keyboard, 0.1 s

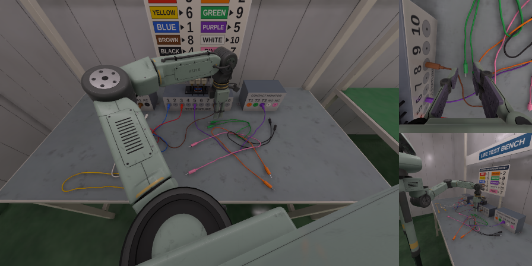R 86 454 485, 0 100 0, 21 0 -98, 31. Base. Head -18 52. Camera 527, 0 79 62, 100 0 0

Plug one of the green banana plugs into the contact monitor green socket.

> d1 f16 q1 x13
